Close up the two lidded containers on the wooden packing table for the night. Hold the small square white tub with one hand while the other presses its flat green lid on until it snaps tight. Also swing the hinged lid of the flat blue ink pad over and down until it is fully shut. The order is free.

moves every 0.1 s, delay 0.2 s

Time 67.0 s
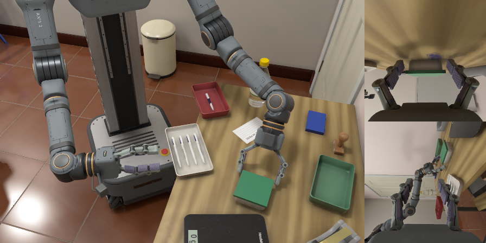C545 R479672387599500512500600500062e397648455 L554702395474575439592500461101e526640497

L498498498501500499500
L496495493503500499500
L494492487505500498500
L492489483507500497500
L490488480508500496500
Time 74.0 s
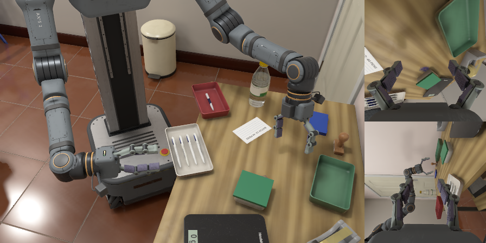C545 R479672388599500512500600500062e397648455 L582686414503594466548469418106e535636502

R499499501 L530505530506516488500
L530506530507516488500
L530508530508516488500
L530508530508516489500
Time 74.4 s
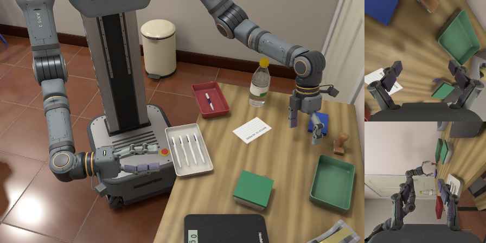C545 R479672388599500512500600500062e397648455 L593688425511595472525470408106e539635508

L530509530508516489500
L529509529508517490500
L529510529509517490500
L528510529510517490500
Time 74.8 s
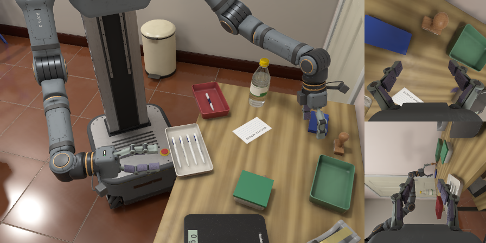C545 R479672388599500512500600500062e397648455 L604691436519596478501477403106e542634512

L528510528510516490500
L526510527509515491500
L522508522507512493500
L516505517506509495500
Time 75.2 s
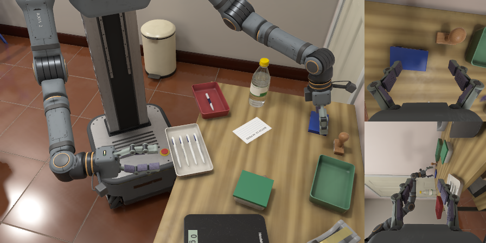C545 R479672388599500512500600500062e397648455 L615696447527595485478490403106e544632515

L508502509503505497500
hold
L499499501500500499500
L499498501
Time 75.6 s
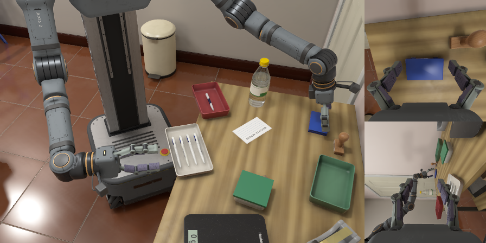C545 R479672388599500512500600500062e397648455 L622698453531594488465500406106e546631516

hold
hold
hold
L498504500
L498510500
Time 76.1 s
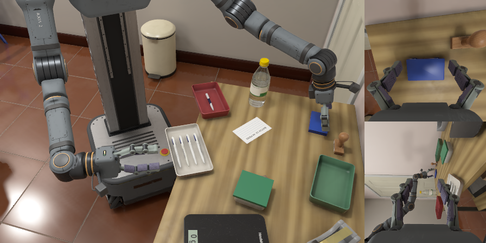C545 R479672388599500512500600500062e397648455 L622698453532594488465500406106e546631516

L498514500
L499512500
L499507501
hold
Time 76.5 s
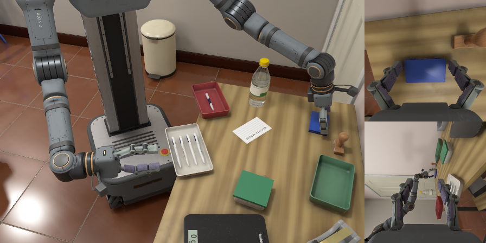C545 R479672388599500512500600500062e397648455 L622703453532594488465500406106e545632514

hold
L498498501500500500491
hold
hold
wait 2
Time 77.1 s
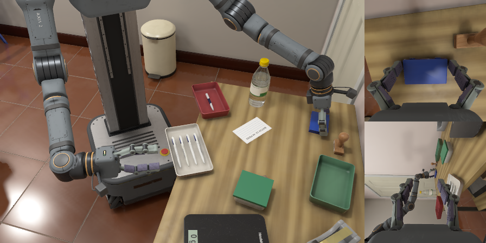C545 R479672388599500512500600500062e397648455 L622704453532594488465500406106e545632513

hold
hold
hold
hold
L495499502
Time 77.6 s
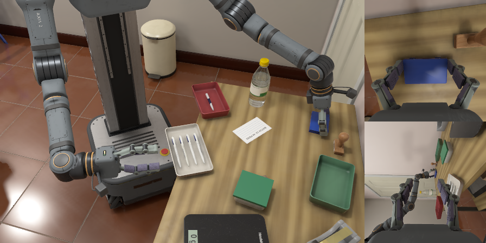C545 R479672388599500512500600500062e397648455 L622704453532594488465500406100e545632514

L490499504
L483499507
L478499509
L475499510
L475499510
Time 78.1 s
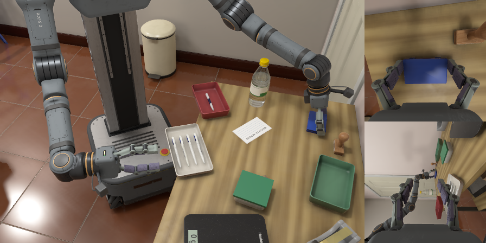C545 R479672388599500512500600500062e397648455 L619704454532594488465500406100e544634517

L480499508
L485499506
hold
L496499502500500500510
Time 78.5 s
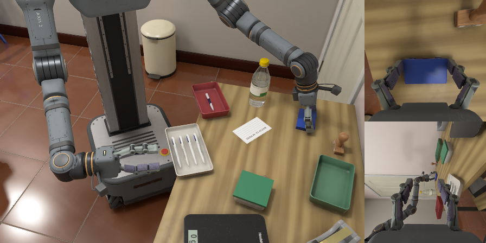C545 R479672388599500512500600500062e397648455 L610704457532594488465500406100e542636527

hold
hold
hold
L499497500
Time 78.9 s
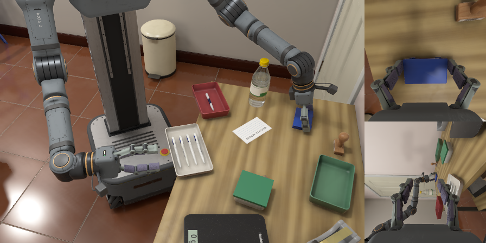C545 R479672388599500512500600500062e397648455 L609704458532594488465500406104e541637529

L499491500
L500484500
L501472500
L502464500
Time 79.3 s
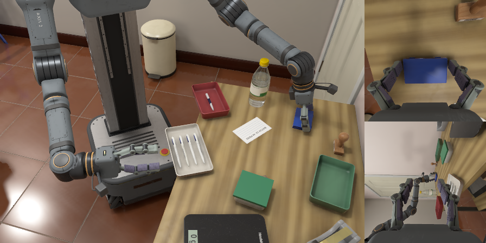C545 R479672388599500512500600500062e397648455 L609703458532594488465500406106e542636530

L504458499
L504460498
L504468498
L502478499
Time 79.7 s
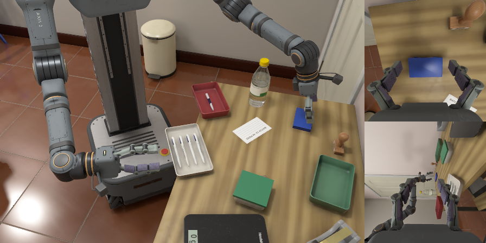C545 R479672388599500512500600500062e397648455 L610692458532594488465500406106e545633532

L501487500
hold
hold
hold
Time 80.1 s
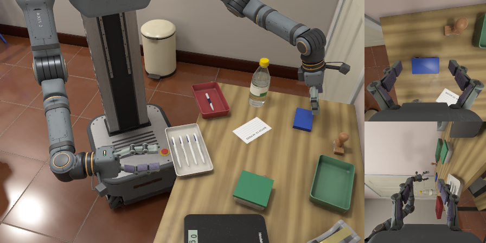C545 R479672388599500512500600500062e397648455 L611683457532594488465500406106e548629533

hold
hold
hold
hold
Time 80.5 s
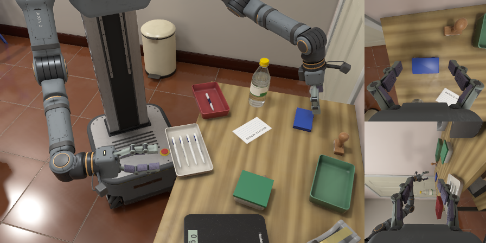C545 R479672388599500512500600500062e397648455 L611683457532594488465500406106e548629533

hold
hold
hold
hold
